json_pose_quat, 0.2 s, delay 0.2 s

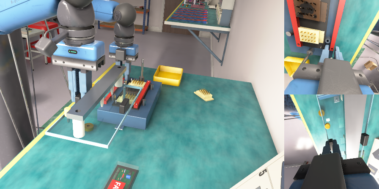R 322 -249 162, 0 0 -100, 100 3 0, 11. L 294 123 56, 0 0 -100, -100 -3 0, 21. Base. Camera 565 -693 425, -21 87 -45, 96 26 6
{"right": {"position": [0.322, -0.249, 0.162], "rotation": [0.001, 0.698, 0.716, -0.002], "gripper": 0.011}, "left": {"position": [0.294, 0.123, 0.056], "rotation": [0.001, -0.718, 0.697, 0.000], "gripper": 0.021}, "base": [0.000, 0.000, 0.000]}

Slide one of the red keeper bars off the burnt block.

{"right": {"position": [0.321, -0.249, 0.164], "rotation": [0.003, 0.698, 0.716, 0.001], "gripper": 0.000}, "left": {"position": [0.315, 0.117, 0.117]}}
